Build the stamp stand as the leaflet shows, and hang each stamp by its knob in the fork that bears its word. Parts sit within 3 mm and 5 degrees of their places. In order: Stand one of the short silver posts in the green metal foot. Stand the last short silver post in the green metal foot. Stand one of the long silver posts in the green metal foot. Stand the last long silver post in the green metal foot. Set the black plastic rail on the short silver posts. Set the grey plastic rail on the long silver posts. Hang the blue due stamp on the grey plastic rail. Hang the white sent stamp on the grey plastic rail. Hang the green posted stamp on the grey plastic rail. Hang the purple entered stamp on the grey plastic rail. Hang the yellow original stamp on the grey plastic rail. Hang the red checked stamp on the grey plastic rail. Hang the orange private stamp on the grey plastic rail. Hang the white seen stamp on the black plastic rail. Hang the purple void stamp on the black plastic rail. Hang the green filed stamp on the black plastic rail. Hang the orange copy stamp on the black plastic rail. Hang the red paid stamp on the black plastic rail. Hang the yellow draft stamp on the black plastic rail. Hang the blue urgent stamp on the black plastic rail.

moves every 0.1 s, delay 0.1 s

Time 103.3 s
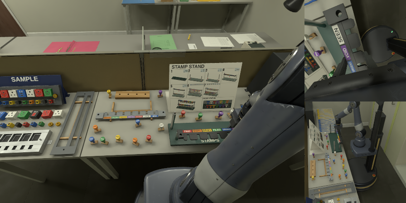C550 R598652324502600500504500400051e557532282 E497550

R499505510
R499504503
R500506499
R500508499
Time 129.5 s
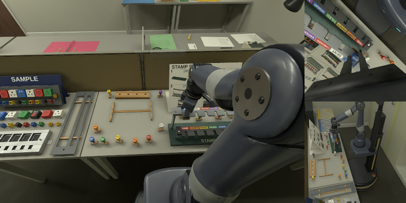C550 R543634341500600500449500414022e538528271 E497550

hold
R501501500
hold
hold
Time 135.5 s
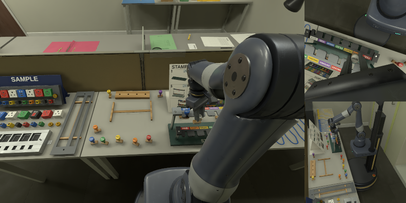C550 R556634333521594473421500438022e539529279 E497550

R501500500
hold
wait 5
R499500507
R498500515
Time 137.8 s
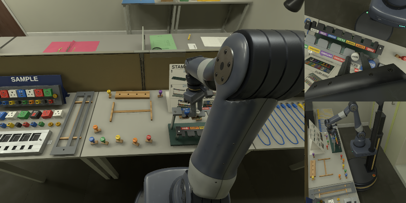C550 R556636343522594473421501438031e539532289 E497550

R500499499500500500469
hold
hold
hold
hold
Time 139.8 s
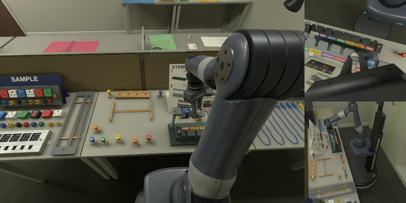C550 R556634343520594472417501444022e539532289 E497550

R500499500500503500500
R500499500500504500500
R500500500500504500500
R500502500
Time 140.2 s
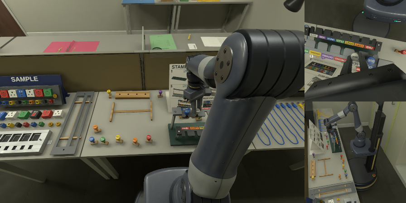C550 R555634343518594471414501449022e540533290 E497550

R500504500500502500500
hold
hold
hold
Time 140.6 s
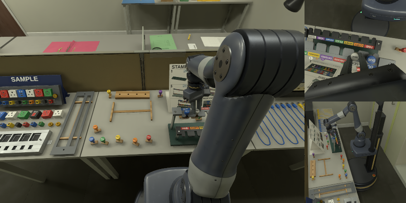C550 R555635344517594470413501452022e540533291 E497550

hold
R501500500501500500510
R501500500500500500509
hold
hold
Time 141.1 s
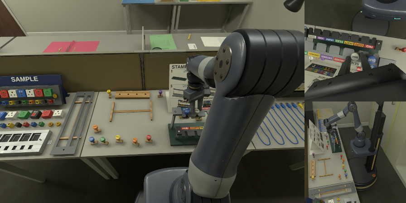C550 R555636344517594470413501452031e540533291 E497550

hold
hold
R500500499501500501469
hold
R500499499500500500500
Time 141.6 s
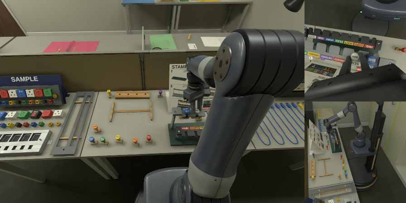C550 R555636344517594471413501451023e540533291 E497550

hold
hold
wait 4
R501498500
R500497500
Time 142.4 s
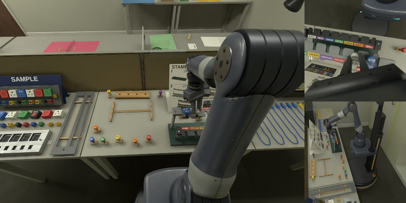C550 R555635344517594471413501451022e540533291 E497550

R500499500
R500502499
hold
hold
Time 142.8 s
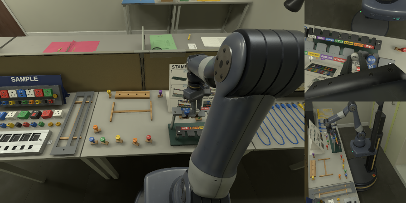C550 R555635344517594471413501451022e540533291 E497550

R500500500
hold
R500500499500500500510
R501500499500500500509
hold
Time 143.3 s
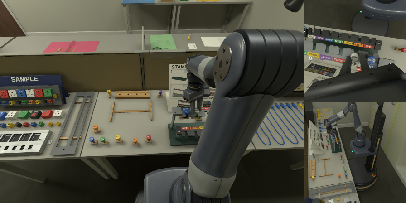C550 R555636343517594471413501451030e540533291 E497550

hold
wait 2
R499488499500499500500
R497477497500497500505
R488472493501491501500
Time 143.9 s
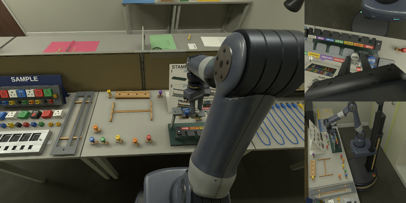C550 R555634343517594471413501451031e540532290 E497550

R475474490502483501500
R459483488502475501500
R448494488501470502500
R444504490501469503500
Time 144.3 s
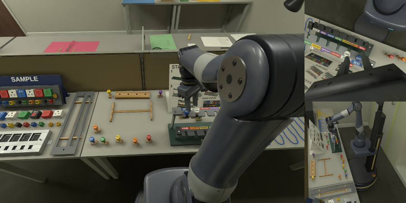C550 R544623340523595478428501431036e536529278 E497550

R443510492501469503500
R443513493501469503500
R443516493501470504500
R443518493500471504500
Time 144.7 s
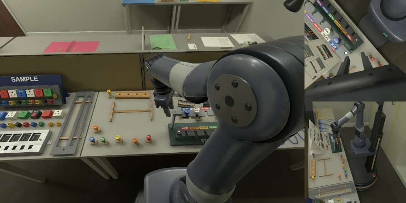C550 R516628336527596493473501404036e530529274 E497550

R443519493500472504500
R442520493500473504500
R443521492499474503500
R443522492499476503500
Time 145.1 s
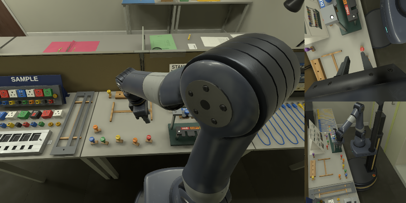C550 R493635334524597503510501401036e523530277 E497550

R445523491499478503500
R445524491499480503500
R446524491499482503500
R446526490499483503500
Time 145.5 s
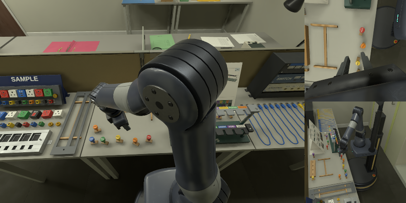C550 R465646329518598509546500411036e505537283 E497550

R447527490499485502500
R452526490499487502500
R459524491500490502500
R473520494500494501500
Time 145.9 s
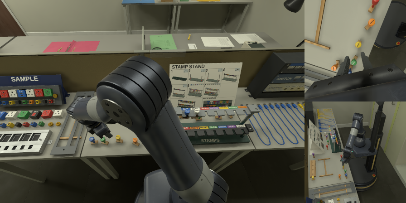C550 R445656325514598511563500423036e493543285 E497550

R487516497500497501500
R495509499
hold
hold
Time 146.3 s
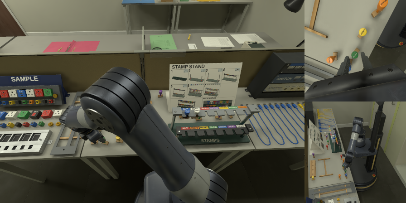C550 R437663324513598512568500427036e486549286 E497550

hold
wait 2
R502499501
hold
hold
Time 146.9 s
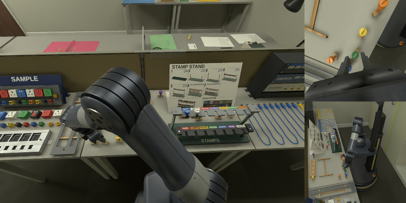C550 R437663324513598512568501427036e486549286 E497550

hold
R501506501500496500500
R502513502500492500500
R502516502500493500500
R501514501
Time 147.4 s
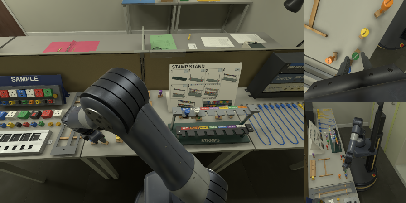C550 R438666324512598513572500431036e485550287 E497550

R501508500
hold
hold
R501499499500500500464
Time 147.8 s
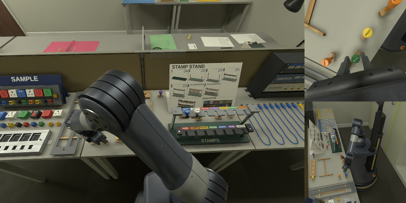C550 R438670325512598513574500433036e483551288 E497550

hold
hold
hold
hold
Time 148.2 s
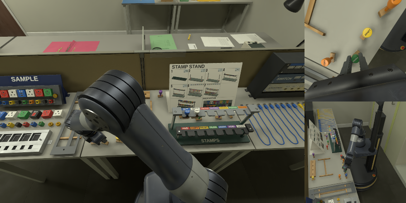C550 R438670325512598513574500433022e483551288 E497550

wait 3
R502489499
R505478497500501500500
R514467494500505500500
R526462492500509500500
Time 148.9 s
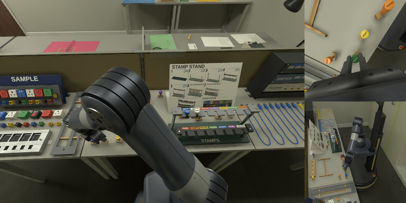C550 R441661323512598513572501430022e489546285 E497550

R538463492500515500500
R547466493499521500500
R552472495499525500500
R556477497500528499500
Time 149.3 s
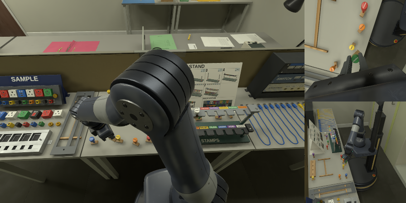C550 R459647320514599509549501413022e506535279 E497550

R558481499500529499500
R557485499500530499500
R557487500500531500500
R559488500500531500500
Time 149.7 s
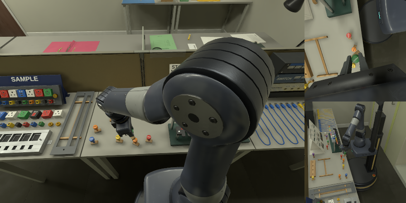C550 R484640320516599501505501400022e523529273 E497550

R559490501500531499500
R559492501500532499500
R560493502500533499500
R559493502500532499500
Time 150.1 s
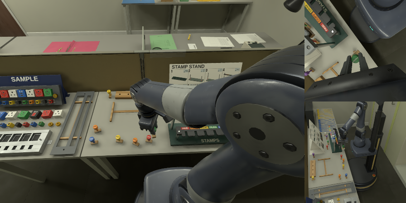C550 R507636320515599494464500407022e533528267 E497550

R559494503500532499500
R558495503500532499500
R559495504500532499500
R559495504500532499500
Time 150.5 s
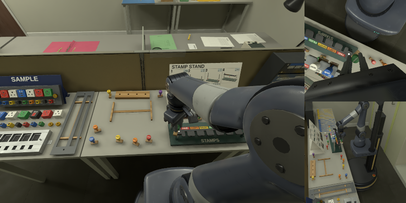C550 R532634321511599488424500435022e537527260 E497550

R559496505500531499500
R558497506500530499500
R558497507500530499500
R558497508500529499500
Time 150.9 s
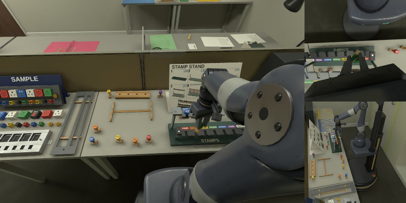C550 R558632322504599484403500477022e538527262 E497550

R558498509499528499500
R559499510500528499500
R557500512500526499500
R556502515500523499500
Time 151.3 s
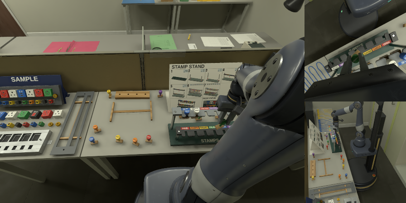C550 R586631326496599484403500524022e548529276 E497550

R550504517500517499500
R541505517500512499500
R526505516500507500500
R513504513
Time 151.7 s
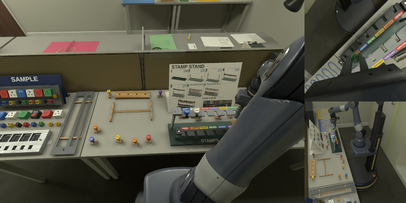C550 R602633332493599484409500542022e557533284 E497550

R504502507
hold
hold
hold
hold
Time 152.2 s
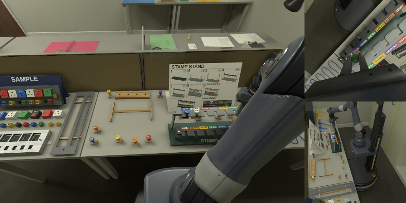C550 R604634335493599485410500543022e560535287 E497550

hold
R499499499
hold
R500500499
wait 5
R498501507
R497502515
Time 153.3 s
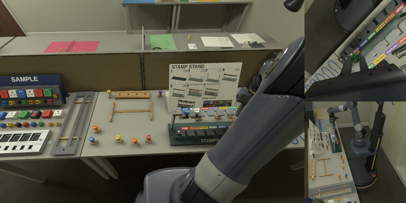C550 R604634335493599485410500543022e560535287 E497550

R498502520
R498502520
R499504513
R499505505
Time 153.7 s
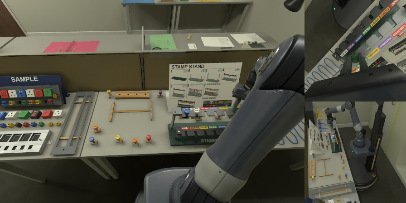C550 R603635343493599484410500543022e562537292 E497550

R500504501
R500501500
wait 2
R500500499500500500510
R500500499500500500509
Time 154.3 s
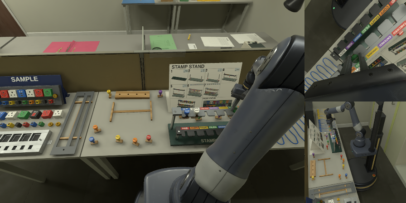C550 R603636344493599485410500543022e563538293 E497550

hold
hold
hold
hold
R499489501
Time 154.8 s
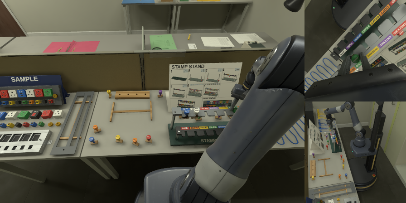C550 R603636344493599484410500543031e563538293 E497550

R496478502502501499505
R484473507505503497500
R470475514507504496500
R457483519508505496500
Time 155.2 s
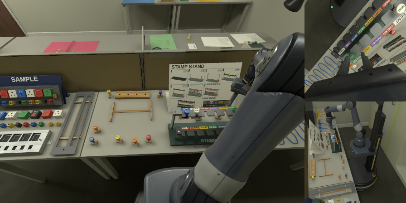C550 R598627346495599490411501546036e558535290 E497550

R448491522509506495500
R445498523509506495500
R444503523508505496500
R445507522508504496500
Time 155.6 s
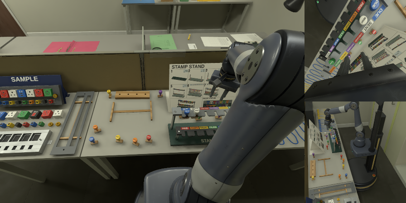C550 R576624357503600503415501553036e547531283 E497550

R446509522508505496500
R446511522507505496500
R446512522507504496500
R447514523507504495500
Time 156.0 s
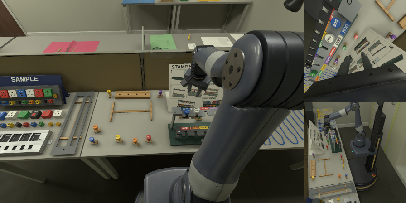C550 R548629368512598515420501559036e538531285 E497550

R449516524507505495500
R451518527507505495500
R454520530507505495500
R459524535508505494500
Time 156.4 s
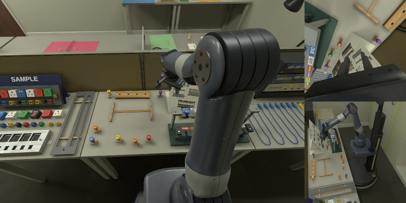C550 R526637381521595523424501566036e529536297 E497550

R465528538508505494500
R476531541507505494500
R487534543507505494500
R499533541506504495500
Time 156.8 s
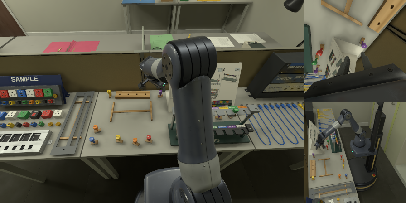C550 R515649396531590530429501571036e520545310 E497550

R509529534505503496500
R511523522503502497500
R508517510
R504508503501500500500
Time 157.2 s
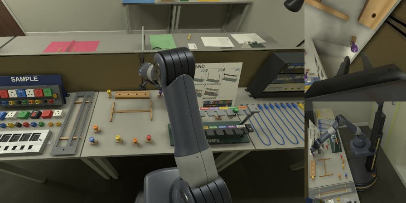C550 R517662409538586534432501574036e516559325 E497550

hold
hold
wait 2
R502499499
R503499499
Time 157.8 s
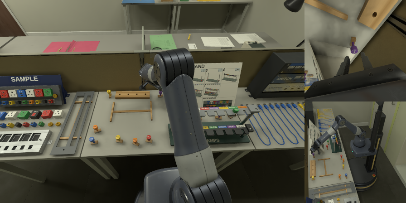C550 R517662409538586534432500574036e516559325 E497550

hold
hold
hold
R501507499
R502514499
